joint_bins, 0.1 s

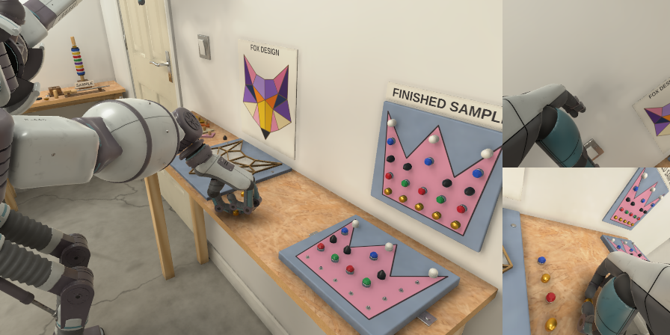R joints 121 90 -114 133 36 -74 95, 533 -471 843, 0 0 -100, 78 -63 0, 0, tips 24 43 132, 27 72 135, 9 53 89. L joints 149 46 -72 133 73 -102 80, 561 94 1345, 36 3 -93, -93 1 -36, 119, tips 22 14 152, 30 -130 154, 6 -130 154. Torso joints 409. Base. Camera 249 -1147 1346, 39 80 -46, 89 -45 -3

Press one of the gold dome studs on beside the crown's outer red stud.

130 131 132 128 133 127 123 0 128 127 129 128 129 129 128 128 127 128 128 128 128 128 128 128 255 128 128 128 128 128 128 128 128 128 128 128 128 128
